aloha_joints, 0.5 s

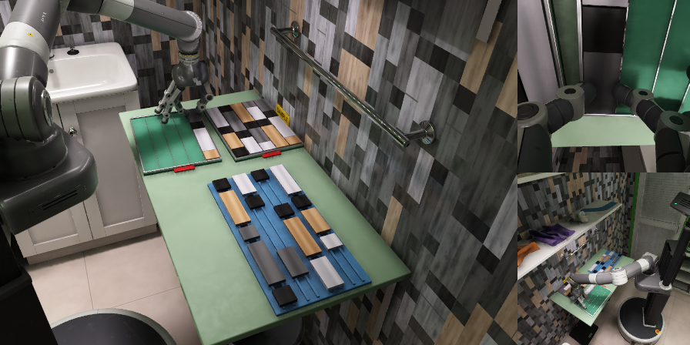R joints -56 72 -60 83 45 76 169, 650 234 38, -1 2 -100, -90 44 1, 17, tips 0 -21 176, 30 96 176, 0 19 178, -30 106 172. Torso joints 824. Base. Camera -162 -827 818, 58 53 -62, 70 -72 3
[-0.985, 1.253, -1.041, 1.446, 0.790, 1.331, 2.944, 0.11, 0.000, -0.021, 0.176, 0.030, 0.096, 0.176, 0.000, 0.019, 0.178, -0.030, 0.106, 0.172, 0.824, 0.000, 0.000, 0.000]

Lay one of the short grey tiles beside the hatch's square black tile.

[-0.990, 1.255, -1.042, 1.450, 0.793, 1.326, 2.948, 0.18, 0.000, -0.027, 0.176, 0.030, 0.125, 0.157, 0.000, 0.024, 0.178, -0.030, 0.122, 0.160, 0.824, 0.000, 0.000, -0.001]
